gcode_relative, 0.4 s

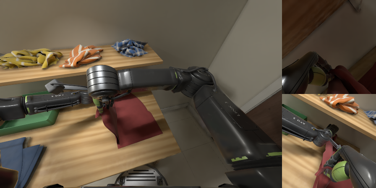R 340 173 272, -15 21 -97, 95 29 -9, 0, tips 14 35 125, 22 49 125, 4 50 127, -12 48 122, -27 49 109. L 623 284 156, 57 10 -81, -81 -5 -58, 0, tips 14 -39 125, 21 -55 127, 4 -54 126, -12 -47 122, -28 -49 109. Base. Head 0 46. Camera 104 3 604, 69 0 -72, 0 -100 0

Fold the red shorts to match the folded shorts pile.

T1 G91 G1 X1.9 Y-7.1 Z-29.1 A1.5 B-1.0 C-0.4 S0.0
T2 G91 G1 X3.8 Y-11.1 Z-17.8 A2.2 B1.9 C2.9 S0.0
